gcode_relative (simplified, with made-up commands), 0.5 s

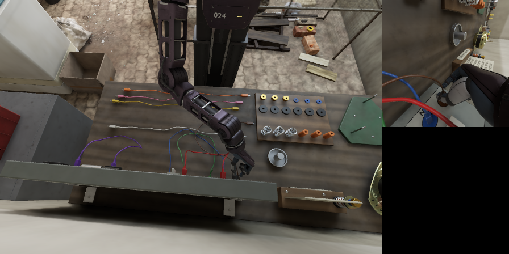R 561 83 65, 74 -17 -65, -1 97 -26, 7, tips 13 26 104, 13 54 106, 6 38 55, -9 35 49, -18 34 45. Base. Camera 651 -64 739, -36 -6 -93, -9 100 -3

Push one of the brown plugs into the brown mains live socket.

G91 G1 X2.2 Y0.2 Z1.9 A0.0 B0.0 C0.0 S0.0
M100 (thumb) -1.0 4.6 0.0
M100 (index) 0.0 -5.9 0.0
M100 (middle) -0.9 -0.7 5.5
M100 (ring) 0.1 0.1 4.1
M100 (little) 0.4 -1.0 3.9
